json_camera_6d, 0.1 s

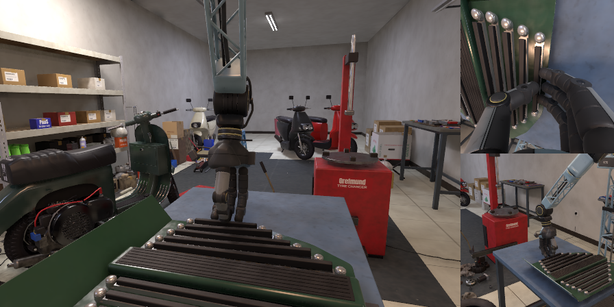R -11 145 661, -5 100 -7, 26 8 96, 4, tips 0 -8 173, 30 12 178, 0 19 178, -30 12 178. Camera 1142, -2 -98 -18
{"arm": {"position": [-0.011, 0.145, 0.661], "rotation": [-0.965, -0.035, 0.260, 0.256, 0.081, 0.963], "gripper": 0.004, "thumb": [0.000, -0.008, 0.173], "index": [0.030, 0.012, 0.178], "middle": [0.000, 0.019, 0.178], "ring": [-0.030, 0.012, 0.178]}}

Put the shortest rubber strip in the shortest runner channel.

{"arm": {"position": [-0.012, 0.139, 0.660], "rotation": [-0.965, -0.035, 0.260, 0.257, 0.080, 0.963], "gripper": 0.004, "thumb": [0.000, -0.009, 0.173], "index": [0.030, 0.012, 0.178], "middle": [0.000, 0.018, 0.178], "ring": [-0.030, 0.012, 0.178]}}
